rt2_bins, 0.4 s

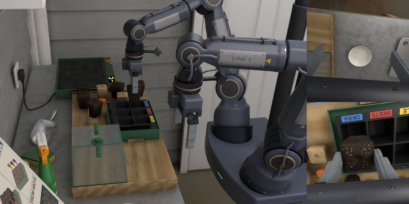R 428 -278 179, 0 -1 -100, 4 100 -1, 51. L 375 215 289, 0 0 -100, 0 100 0, 110. Camera 640 1012 822, -19 -86 -48, -98 20 4

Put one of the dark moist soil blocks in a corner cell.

0 154 191 132 128 127 132 151 128 128 128 128 128 128 0
